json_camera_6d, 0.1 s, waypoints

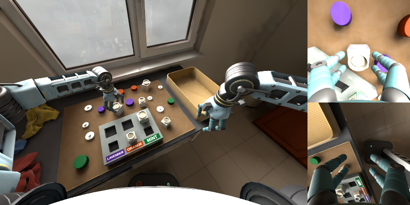R 223 79 437, 0 63 78, 9 77 -63, 53, tips 19 -35 131, 19 34 131, -19 34 131, -19 -34 131. L -233 19 637, 1 63 77, 40 -71 58, 60, tips 19 37 131, 19 -39 131, -19 -39 131, -19 39 131. Base. Head 0 51. Camera 582, 0 -63 -78
{"right": {"position": [0.223, 0.079, 0.437], "rotation": [0.996, -0.071, 0.063, 0.095, 0.774, -0.626], "gripper": 0.053, "thumb": [0.019, -0.035, 0.131], "index": [0.019, 0.034, 0.131], "middle": [-0.019, 0.034, 0.131], "ring": [-0.019, -0.034, 0.131]}, "left": {"position": [-0.233, 0.019, 0.637], "rotation": [-0.916, -0.308, 0.258, 0.402, -0.711, 0.577], "gripper": 0.060, "thumb": [0.019, 0.037, 0.131], "index": [0.019, -0.039, 0.131], "middle": [-0.019, -0.039, 0.131], "ring": [-0.019, 0.039, 0.131]}, "base": [0.000, 0.000, 0.000], "head": [-0.003, 0.888]}

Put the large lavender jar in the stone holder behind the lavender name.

{"right": {"position": [0.224, 0.080, 0.437], "rotation": [0.996, -0.069, 0.063, 0.093, 0.773, -0.628], "gripper": 0.053, "thumb": [0.019, -0.034, 0.131], "index": [0.019, 0.035, 0.131], "middle": [-0.019, 0.035, 0.131], "ring": [-0.019, -0.035, 0.131]}, "left": {"position": [-0.234, 0.030, 0.650], "rotation": [-0.914, -0.317, 0.254, 0.406, -0.710, 0.575], "gripper": 0.051, "thumb": [0.019, 0.033, 0.131], "index": [0.019, -0.035, 0.131], "middle": [-0.019, -0.035, 0.131], "ring": [-0.019, 0.034, 0.131]}, "base": [0.000, 0.000, 0.000], "head": [-0.008, 0.888]}
